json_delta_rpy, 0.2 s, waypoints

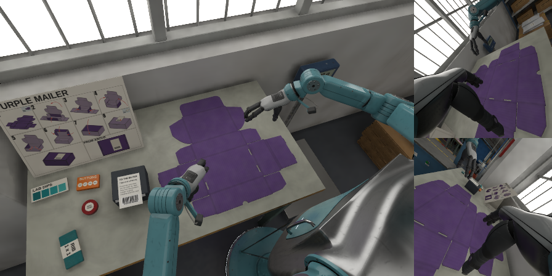R 494 -156 144, 8 14 -99, 47 87 16, 96, tips 15 -12 123, 21 106 124, 4 106 125. L 418 197 142, 7 -14 -99, -46 87 -16, 96, tips 15 12 123, 21 -106 124, 4 -106 125. Base. Camera 194 362 881, 40 -34 -85, -58 -81 5

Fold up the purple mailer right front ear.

{"right": {"position": {"x": 2.8, "y": 1.9, "z": -42.2}, "rotation": {"roll": 0.0, "pitch": 0.1, "yaw": 0.0}, "thumb": {"thumb_x": -0.1, "thumb_y": 0.1, "thumb_z": 0.0}, "index": {"index_x": 0.0, "index_y": -0.1, "index_z": 0.0}}, "left": {"position": {"x": 4.7, "y": -1.4, "z": -41.9}, "rotation": {"roll": 0.0, "pitch": 0.2, "yaw": 0.0}}, "base": {"forward": 0.0, "left": -0.1, "turn_left": 0.0}}
